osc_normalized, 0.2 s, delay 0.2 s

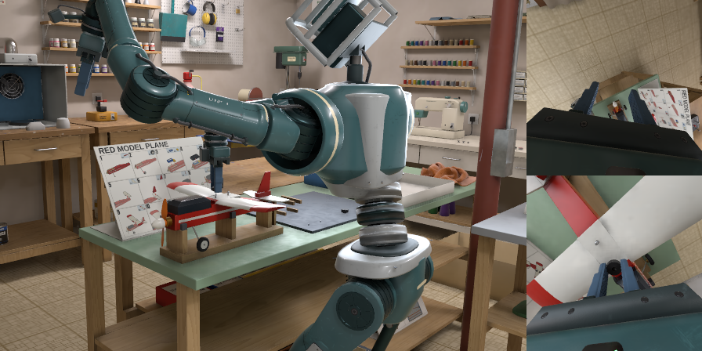R 438 7 176, -1 0 -100, -83 56 1, 24. L 485 413 466, 34 7 -94, 69 -70 20, 55. Base. Camera -538 1203 517, 55 -81 -19, -82 -57 2

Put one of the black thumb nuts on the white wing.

[0.006, 0.004, -0.023, 0.000, 0.000, 0.000, 0.99, 0.000, 0.000, 0.000, 0.000, 0.000, 0.000, 0.01, 0.000, 0.000, 0.000]
